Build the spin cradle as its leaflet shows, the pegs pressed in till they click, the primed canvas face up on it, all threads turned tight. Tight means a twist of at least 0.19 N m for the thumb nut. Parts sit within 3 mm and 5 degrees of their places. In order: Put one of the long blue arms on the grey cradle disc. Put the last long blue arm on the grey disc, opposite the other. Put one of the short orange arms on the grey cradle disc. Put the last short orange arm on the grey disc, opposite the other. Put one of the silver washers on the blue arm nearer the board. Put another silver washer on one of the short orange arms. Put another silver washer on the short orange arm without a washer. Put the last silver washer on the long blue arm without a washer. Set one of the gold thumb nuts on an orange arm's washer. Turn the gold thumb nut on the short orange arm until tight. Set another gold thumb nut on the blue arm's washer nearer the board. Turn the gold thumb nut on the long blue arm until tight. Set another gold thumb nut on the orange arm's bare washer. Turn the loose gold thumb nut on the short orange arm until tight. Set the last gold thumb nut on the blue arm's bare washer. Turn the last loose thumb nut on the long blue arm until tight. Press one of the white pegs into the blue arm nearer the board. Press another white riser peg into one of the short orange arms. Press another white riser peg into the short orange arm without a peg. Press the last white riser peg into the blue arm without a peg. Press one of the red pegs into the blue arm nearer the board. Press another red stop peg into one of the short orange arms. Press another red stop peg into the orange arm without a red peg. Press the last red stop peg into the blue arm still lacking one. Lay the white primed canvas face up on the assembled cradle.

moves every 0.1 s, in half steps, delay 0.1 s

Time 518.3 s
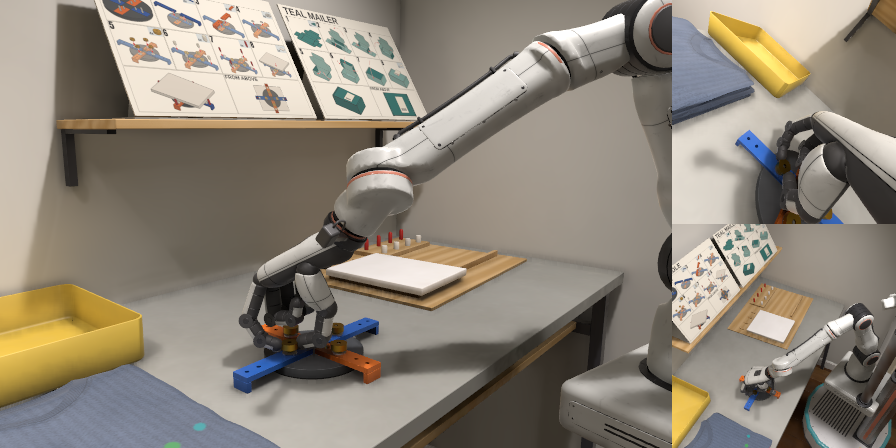C510 R483581443499600499413500549001t511550654i537582656m509563598r486559588l470557579e606469443

R503500501t508503498i495497497
Rt509503498i494497497
Rt509503498i494496497
Rt509504498i494495498
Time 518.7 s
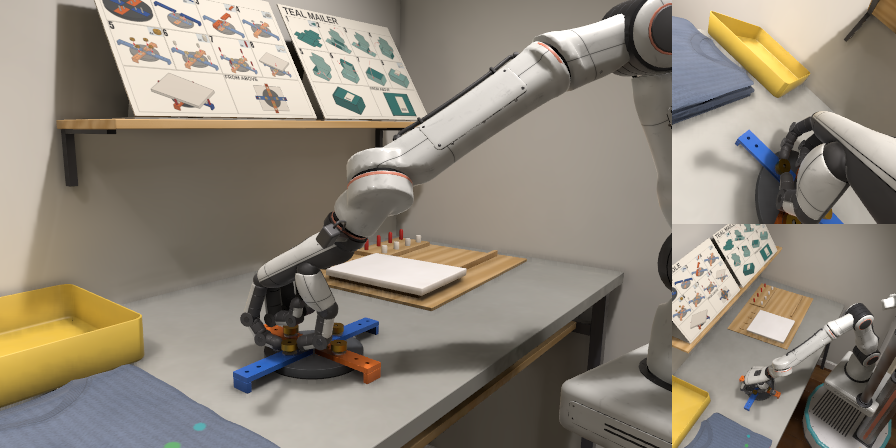C510 R483581443499600499413500549007t518546654i531585656m509563598r486559588l470557579e606469443

Rt508505498i495495498
hold
Rt503499499i499501499
Rt501496500i500504500
